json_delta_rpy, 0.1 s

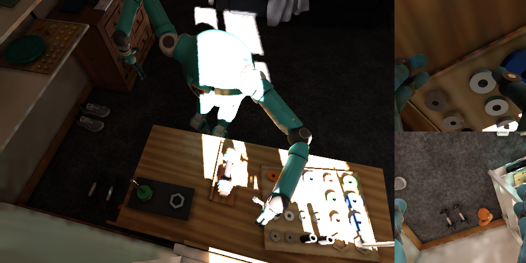R 225 -435 190, 0 -1 -100, 0 100 -1, 126, tips 0 -75 146, 12 74 147, -12 74 147. L 493 583 67, 2 1 -100, -100 6 -2, 76, tips 0 47 145, 12 -46 147, -12 -46 146. Base. Camera 775 450 1181, -37 -30 -88, -56 83 -4

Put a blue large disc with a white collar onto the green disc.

{"left": {"position": {"x": -9.4, "y": 12.4, "z": -0.6}, "rotation": {"roll": 0.1, "pitch": 0.1, "yaw": 0.6}}}
